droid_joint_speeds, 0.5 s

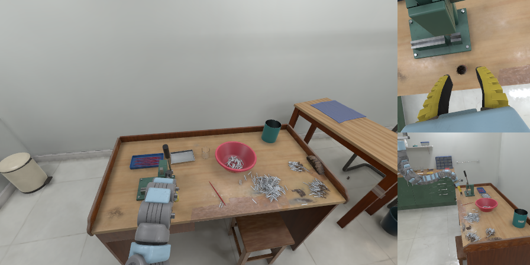R joints 25 11 -31 19 -50 -32 -16, 758 74 881, 34 4 -94, 11 -99 0, 54. Torso joints 269. Base. Camera 305 -11 1630, 78 -10 -62, -13 -99 0

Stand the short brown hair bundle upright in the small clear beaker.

[0.08, 0.03, 0.04, -0.09, 0.14, 0.05, 0.18, 0.54, 0.000, 0.000, 0.000, 0.000]
